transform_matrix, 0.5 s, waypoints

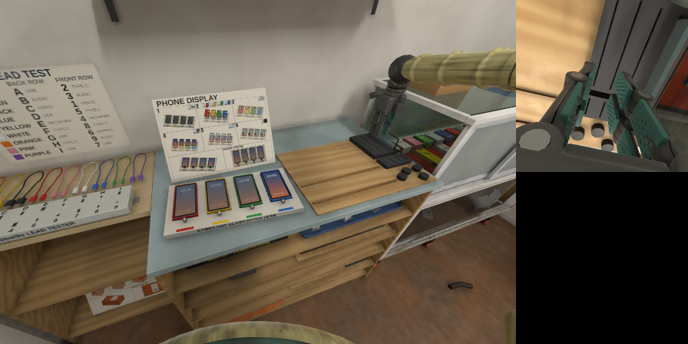R 897 -493 972, 1 -3 -100, 32 -95 3, 26. Base. Camera 135 -1 1390, 76 1 -65, 1 -100 0
matrix: 0.949 0.315 0.007 0.897 0.315 -0.949 -0.027 -0.493 -0.002 0.028 -1.000 0.972; gripper: 0.026
base: 0.000 0.000 0.000

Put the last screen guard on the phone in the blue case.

matrix: 0.946 0.324 0.007 0.936 0.324 -0.946 -0.002 -0.574 0.006 0.005 -1.000 0.963
